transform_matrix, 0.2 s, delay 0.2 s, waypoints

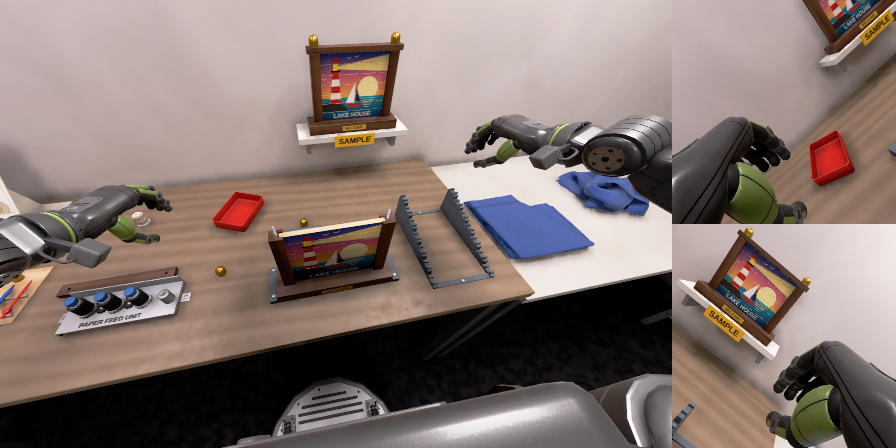R 498 -399 282, 50 10 -86, 85 17 51, 20, tips 15 29 125, 21 65 126, 4 65 126, -12 65 122, -28 66 109. L 449 290 228, 42 -10 -90, -88 21 -43, 49, tips 14 -15 124, 20 -78 126, 4 -79 125, -12 -79 122, -28 -81 109. Base. Camera 93 -14 554, 67 -10 -74, -15 -99 0
right matrix: -0.197 0.846 0.496 0.498 0.980 0.168 0.103 -0.399 0.004 0.507 -0.862 0.282; gripper: 0.020; thumb: 0.015 0.029 0.125; index: 0.021 0.065 0.126; middle: 0.004 0.065 0.126; ring: -0.012 0.065 0.122; little: -0.028 0.066 0.109
left matrix: -0.233 -0.876 0.421 0.449 -0.972 0.212 -0.098 0.290 -0.004 -0.432 -0.902 0.228; gripper: 0.049; thumb: 0.014 -0.015 0.124; index: 0.020 -0.078 0.126; middle: 0.004 -0.079 0.125; ring: -0.012 -0.079 0.122; little: -0.028 -0.081 0.109
base: 0.000 0.000 0.000

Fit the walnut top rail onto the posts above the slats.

right matrix: -0.198 0.850 0.488 0.509 0.980 0.169 0.103 -0.397 0.005 0.499 -0.867 0.276; gripper: 0.021; thumb: 0.015 0.029 0.124; middle: 0.004 0.064 0.126; ring: -0.012 0.064 0.122
left matrix: -0.234 -0.880 0.412 0.459 -0.972 0.212 -0.100 0.291 0.000 -0.424 -0.906 0.222; thumb: 0.015 -0.015 0.124; index: 0.020 -0.079 0.125
